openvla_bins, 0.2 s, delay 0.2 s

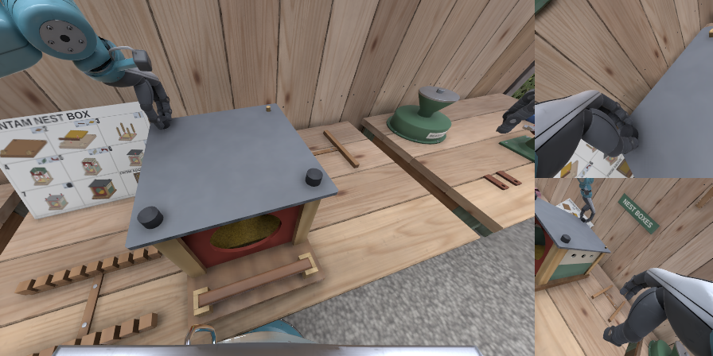R 397 -52 265, -15 49 86, -55 -76 34, 65, tips 15 7 124, 23 87 125, 6 87 125. L -253 -143 436, 3 68 74, 9 73 -68, 20, tips 15 -27 124, 24 -61 125, 6 -63 126. Base. Head 0 48. Camera 531, 0 -67 -74

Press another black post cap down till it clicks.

128 128 128 128 128 128 171 128 128 128 128 128 128 128 128 128 128 130 130 128 128 128 2 127 132 131 128 126 129 128 126 129 128 128 128 128 128
